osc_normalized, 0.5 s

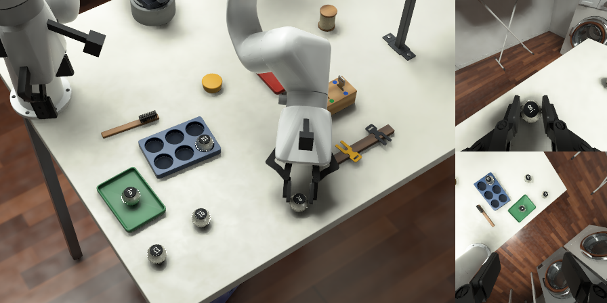R 331 -399 313, 22 5 -97, 69 -71 12, 89. L 587 -93 39, 60 -60 -53, -71 -71 0, 34. Camera 1096 -679 1197, -46 37 -81, 63 77 0

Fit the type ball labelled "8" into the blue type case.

[0.000, 0.000, 0.000, 0.000, 0.000, 0.000, -1.00, 0.000, 0.000, 0.000, 0.000, 0.000, 0.000, 0.47]
